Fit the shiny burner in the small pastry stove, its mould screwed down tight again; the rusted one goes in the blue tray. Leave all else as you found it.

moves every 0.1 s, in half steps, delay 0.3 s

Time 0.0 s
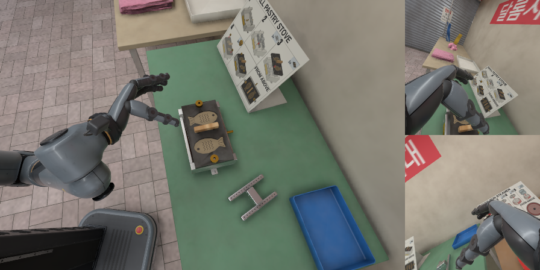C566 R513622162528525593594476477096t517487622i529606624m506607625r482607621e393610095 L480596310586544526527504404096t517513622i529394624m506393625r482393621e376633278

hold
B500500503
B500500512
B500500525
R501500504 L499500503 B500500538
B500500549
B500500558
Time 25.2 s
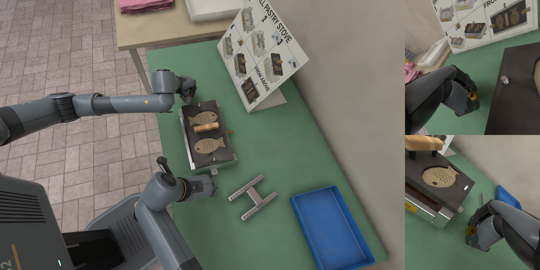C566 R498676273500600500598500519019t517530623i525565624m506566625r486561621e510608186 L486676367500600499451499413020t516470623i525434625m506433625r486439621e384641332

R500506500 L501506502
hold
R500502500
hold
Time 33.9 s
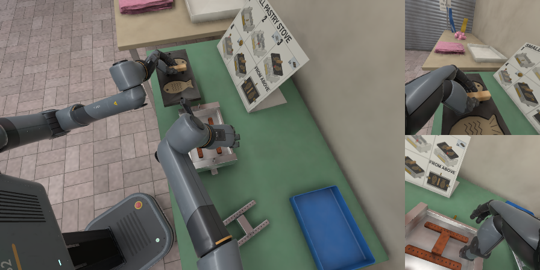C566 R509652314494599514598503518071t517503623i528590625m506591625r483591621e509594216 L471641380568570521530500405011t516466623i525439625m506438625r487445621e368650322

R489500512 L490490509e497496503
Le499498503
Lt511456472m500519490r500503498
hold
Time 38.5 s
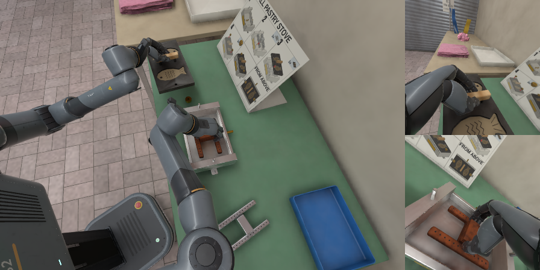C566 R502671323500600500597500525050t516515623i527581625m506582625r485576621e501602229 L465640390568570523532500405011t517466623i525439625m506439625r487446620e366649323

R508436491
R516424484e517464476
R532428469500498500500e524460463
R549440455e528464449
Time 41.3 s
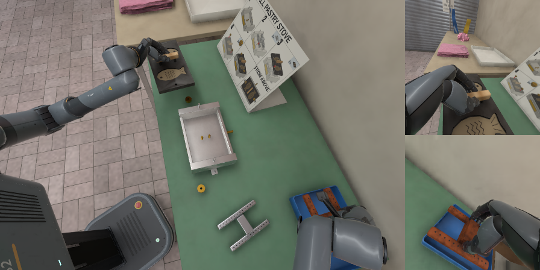C566 R597652246500600500596500527050t516515624i527581625m506582625r485575621e511586174 L465640390568570523532500405011t517466623i525439625m506439625r487446620e366649323

R501514496
Lr500499500
hold
Lr500501500
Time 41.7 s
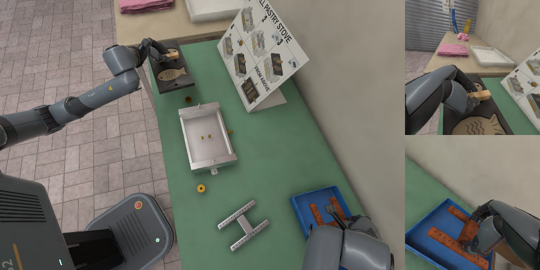C566 R602660243500600500596500527050t516515624i527581625m506582625r485575621e512590176 L465640390568570523532500405011t517466623i525439625m506438625r487446621e366649323

R499496496 Lr500504499
R500500494
R501506491t505532492 Lr500499500
R501518489 Lr500497501
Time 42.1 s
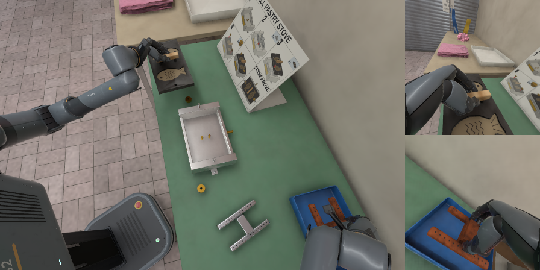C566 R602660243500600500596500527050t516515624i527581625m506582625r485575621e512590176 L465640390568570523532500405011t517466623i525439625m506438625r487445621e366649323

R501528489502502499500
R499534492 Lr500502499
R497534497502504499500 Lr500505497
R497526499
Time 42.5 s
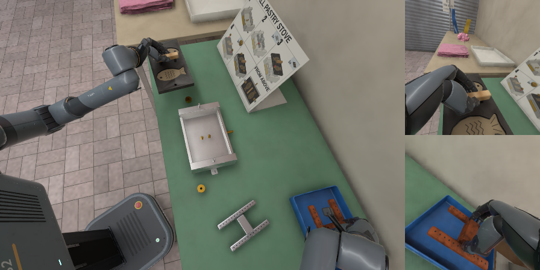C566 R602664241500600500596500526050t517515624i527581625m506582625r485575621e511592176 L465640390568570523532500405011t517466623i525439625m506438625r487443622e366649323

R499516496 Lr500505498
hold
hold
hold
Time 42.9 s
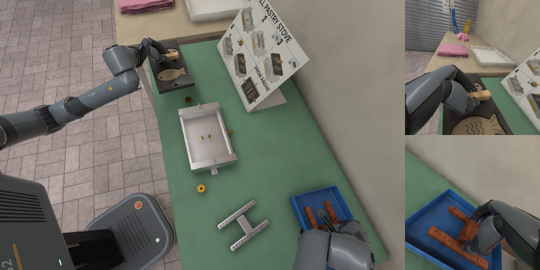C566 R602671241500600501597500525050t517515624i527581625m506582625r485575621e511596178 L465640390568570523532500405011t517466623i525439625m506439625r487446620e366649323

R497498499 Lr500502499
R497504499
R497508499
R499508496
R499506496
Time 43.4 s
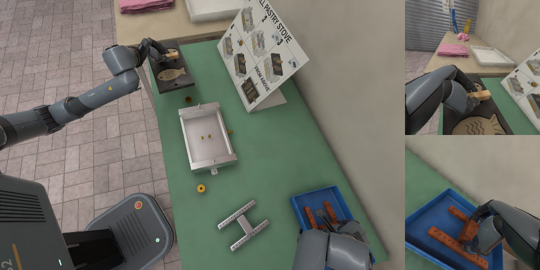C566 R602671241500600501597500525050t517515624i527581625m506582625r485575621e511596178 L465640390568570523532500405011t517466623i525439625m506439625r487446621e366649323

R497506497
R497508499
R499496498
hold
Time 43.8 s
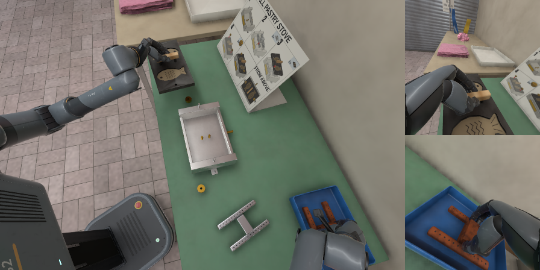C566 R603674241500600501597500525050t517515624i527581625m506582625r485575621e511598178 L465640390568570523532500405011t517466623i525439625m506439625r487446621e366649323

R499496498
hold
hold
hold
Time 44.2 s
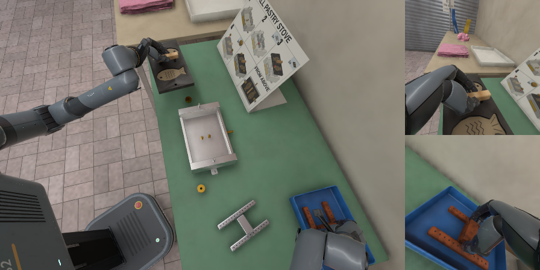C566 R603674241500600501597500525050t517515624i527581625m506582625r485575621e511598178 L465640390568570523532500405011t517466623i525439625m506439625r487446621e366649323

R497500499t503523495i499485498m500491498
Rt501507500i500496500m500497500
Rt500499500i500501500m500501500r500501500
R499498496t500499500i500501500m500501500r500502500
R499490496t500499500i500502500m500502500r500503500
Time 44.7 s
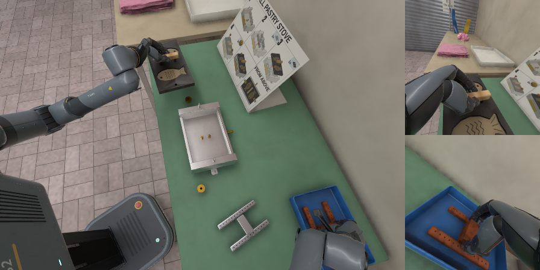C566 R602674241500600501597500525051t517515624i527582625m506582625r485575621e511598178 L465640390568570523532500405011t517466623i525439625m506439625r487446621e366649323

R497476497500502500500t500498500i500502500m500502500r500503500
R495454497500506500500t500493500i501506500m500506500r499508500
R491438497500514500500t500488500i501510500m500510500r499514500
R475434500500524500500t500491500i501507500m500507500
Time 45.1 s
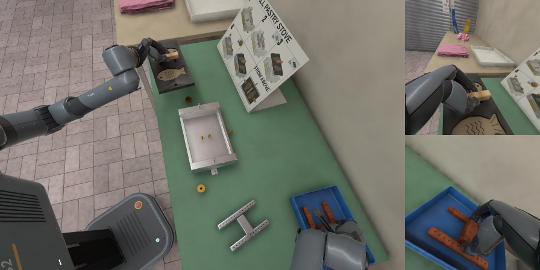C566 R602672241500600501597500524056t516512624i527585625m506585625r485578621e511597178 L465640390568570523532500405011t517466623i525439625m506439625r487446621e366649323

R456436499500532500500i500501500m500501500r499506499
R437450499501536502500
R425464501501538502500t501500500e492470475
R416482501501538502500
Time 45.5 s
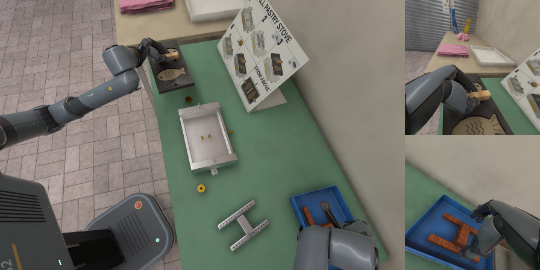C566 R599660241501600501599499511074t516502624i528593625m506593625r483591622e511592174 L465640390568570523532500405011t517466623i525439625m506439625r487446621e366649323

R412494501499538503500
R410498501499538503500t500501500
R408500502499538503500
R408502502499538503500
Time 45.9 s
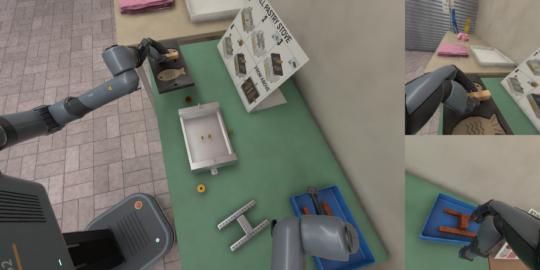C566 R580653242501600501598499480073t517502624i528591625m506591625r483591621e509586168 L465640390568570523532500405011t517466623i525439625m506439625r487446621e366649323

R408502502499538503500
R408502502499538503500e505500515
R408504502499538503500e506500519 Li497531483m500520489r500502500
R411508503499538503500
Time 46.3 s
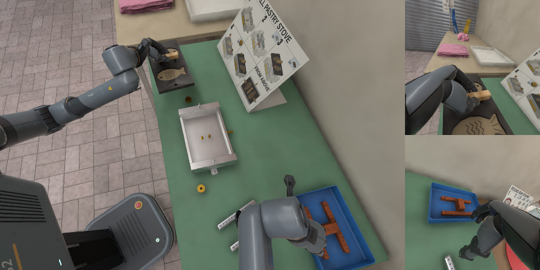C566 R561653242501600501588500453072t517503624i528591625m506591625r483591621e509586168 L465640390568570523532500405011t517466623i525439625m506439625r487446621e366649323

R416518501499538503500 Lr500501500
R431536501499538503500 Lr500497501
R448548500499536503500
R470546499499526503500
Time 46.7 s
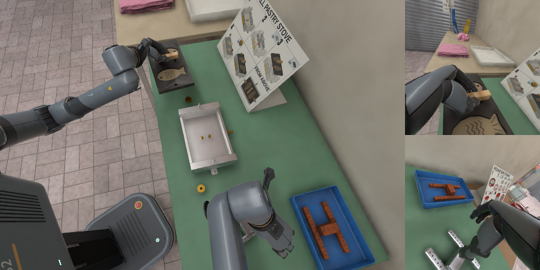C566 R543655243501600501572500430072t517503624i528591625m506591625r483591621e510588171 L465640390568570523532500405011t517466623i525439625m506439625r487446621e366649323

R487534498501518502500 Lt509457474m500519490r500504498
R495518497
Lr500505498
R499500498500500500500
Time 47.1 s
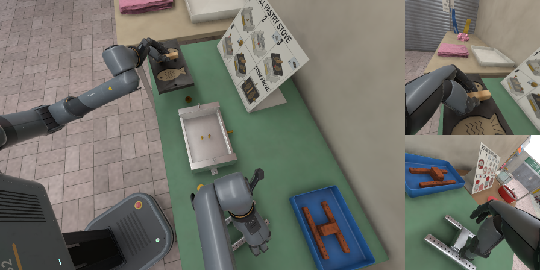C566 R536664243500600500556500417072t517503624i528591625m506591625r483591621e511594176 L465640390568570523532500405011t517466623i525439625m506438625r487444622e366649323

hold
Rt500498500i500502500m500502500r500502500 Lr500501499
R497504499
R496510499
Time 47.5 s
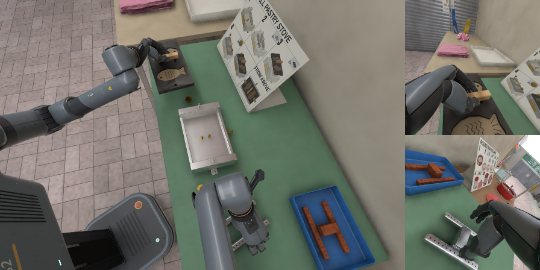C566 R535665243500600500555500416072t517503624i528591625m506591625r483591621e511594177 L465640390568570523532500405011t517466623i525439625m506439625r487446621e366649323

R494520502 Lr500505498
R496528501
R497532499
R499528498 Lr500502499
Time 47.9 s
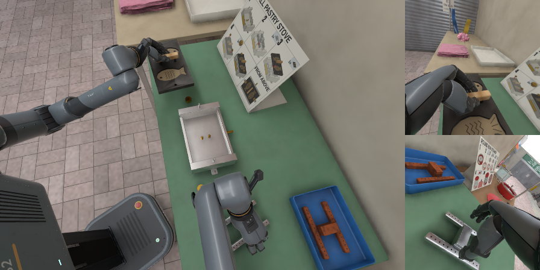C566 R535667244500600500555500416076t517501624i528593625m506593625r483593621e511596178 L465640390568570523532500405011t517466623i525439625m506438625r487446621e366649323

R497520499500500500500e501504510
R497512497
R499504498
hold
